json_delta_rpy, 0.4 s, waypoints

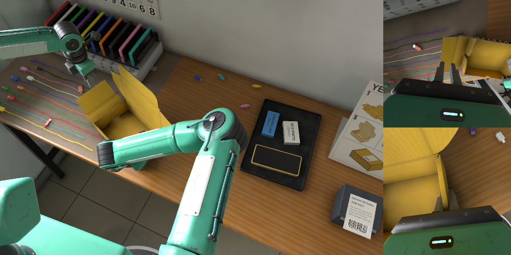R 506 30 25, 52 -27 -81, -46 -89 0, 10. L 645 305 162, 0 0 -100, -47 -88 0, 15. Base. Camera 94 -314 1044, 47 20 -86, 34 -94 -4

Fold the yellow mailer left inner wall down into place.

{"right": {"position": {"x": 2.6, "y": -1.7, "z": -5.1}, "rotation": {"roll": -0.9, "pitch": -1.3, "yaw": -0.3}, "grip": 0.07}, "left": {"position": {"x": 17.6, "y": 43.8, "z": -69.7}, "rotation": {"roll": 0.4, "pitch": 0.0, "yaw": 1.3}, "grip": 0.17}, "base": {"forward": 0.0, "left": -0.1, "turn_left": 0.0}}
